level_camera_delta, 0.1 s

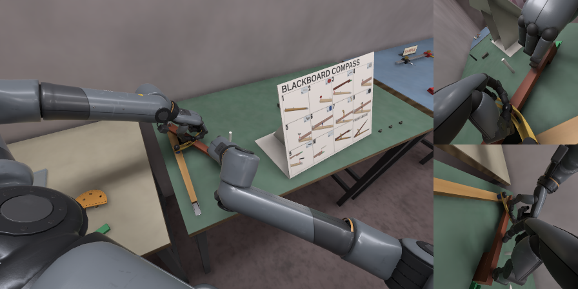R 33 519 401, 34 84 42, -69 -8 72, 35, tips 17 11 123, 27 82 125, 6 44 75, -13 40 67. L -83 534 500, 0 100 0, -90 0 -43, 5, tips 18 -30 107, 25 -58 109, 6 -45 63, -14 -43 56. Base. Head 25 49. Camera 569, 0 75 66, 100 0 0

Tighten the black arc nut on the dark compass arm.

R503512501499501501501t508499500i500500500m500500500r500500500 L500502501500502501495t502478489i498521485m500500500r500500500 B500500500
